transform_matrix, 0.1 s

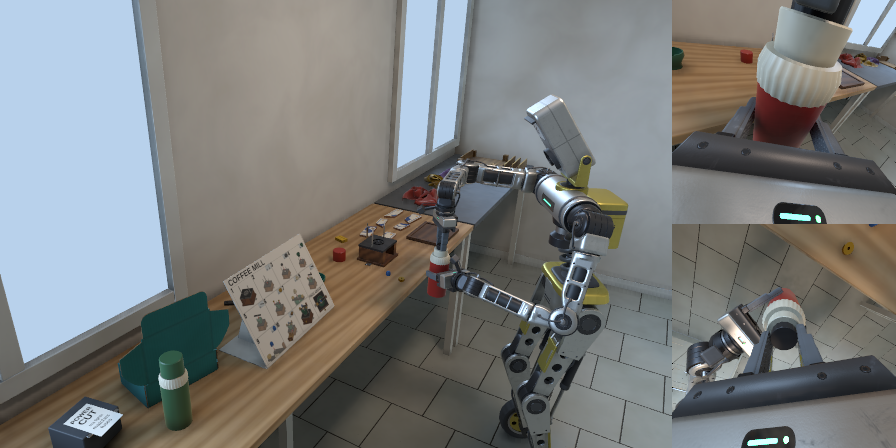R 458 -1 244, 0 0 -100, 19 -98 0, 35. L 461 -5 133, 43 -88 -21, -90 -44 0, 68. Base. Camera 771 1694 1010, 4 -92 -38, -100 -5 1
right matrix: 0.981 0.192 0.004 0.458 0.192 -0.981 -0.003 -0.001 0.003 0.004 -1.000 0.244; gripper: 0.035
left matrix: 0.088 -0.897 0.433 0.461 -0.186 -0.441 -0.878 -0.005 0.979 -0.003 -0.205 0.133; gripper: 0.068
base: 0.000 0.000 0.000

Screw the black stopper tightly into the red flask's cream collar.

right matrix: 0.985 0.174 0.003 0.460 0.174 -0.985 -0.003 -0.001 0.002 0.003 -1.000 0.243; gripper: 0.029
left matrix: 0.095 -0.889 0.448 0.462 -0.184 -0.458 -0.870 -0.005 0.978 0.000 -0.207 0.132; gripper: 0.058
base: 0.021 0.000 -0.017
